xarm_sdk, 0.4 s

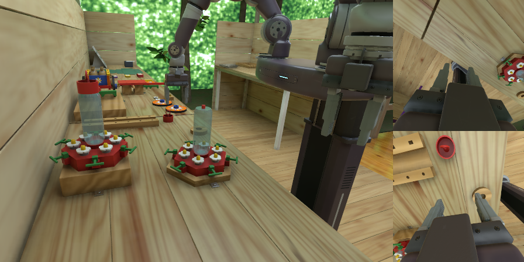R 437 -314 137, 0 1 -100, -99 -13 0, 76. L 237 422 267, 0 1 -100, 57 -82 0, 44. Base. Camera 564 734 405, -20 -91 -37, -98 20 4
right.set_servo_cartesian([436.6, -314.1, 137.2, 179.8, 0.4, -82.5])
right.set_gripper_position(688)
left.set_servo_cartesian([237.0, 422.1, 267.3, -179.9, -0.4, 34.8])
left.set_gripper_position(395)
base.move(0.0, 0.0, 0.0)

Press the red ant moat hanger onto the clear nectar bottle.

right.set_servo_cartesian([446.7, -404.5, 101.2, 179.9, -0.2, -82.4])
left.set_servo_cartesian([237.0, 421.9, 267.3, -179.8, -0.4, 34.8])
base.move(0.1, 0.0, 0.0)
